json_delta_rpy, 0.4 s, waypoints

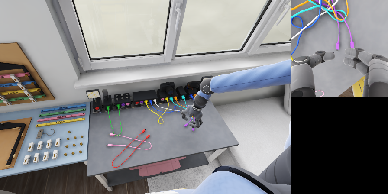R 565 -453 73, 4 0 -100, -87 -49 -3, 25, tips 0 -24 158, 15 23 160, -15 23 160. Base. Head -16 49. Camera 130 35 962, 63 -21 -75, -28 -96 3

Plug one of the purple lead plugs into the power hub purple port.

{"arm": {"position": {"x": -30.0, "y": -41.2, "z": -10.2}, "rotation": {"roll": -0.2, "pitch": 2.2, "yaw": 18.6}, "grip": 0.17, "thumb": {"thumb_x": 0.0, "thumb_y": 0.1, "thumb_z": 0.0}, "index": {"index_x": 0.0, "index_y": 0.1, "index_z": -0.1}, "middle": {"middle_x": 0.0, "middle_y": 0.3, "middle_z": -0.1}}, "base": {"forward": 0.0, "left": -0.1, "turn_left": -0.1}}
